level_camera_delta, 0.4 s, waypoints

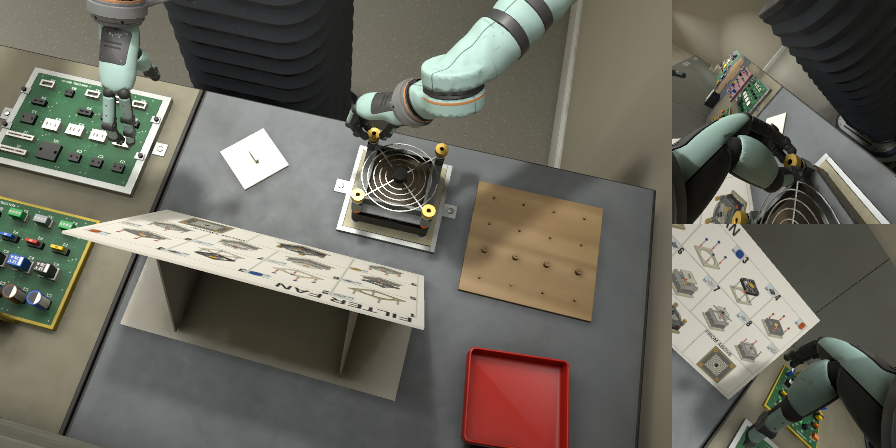R -252 688 459, 0 100 0, -25 0 -97, 81, tips 13 -10 103, 18 89 104, 3 90 105. L 56 832 507, 1 100 0, 96 -1 -29, 13, tips 13 -26 104, 20 -51 105, 5 -52 105. Base. Camera 933, 0 92 39, 100 0 0

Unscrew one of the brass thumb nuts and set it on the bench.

R500500500 L500500501500404500487t501490497i499506498m500506497 B500500500
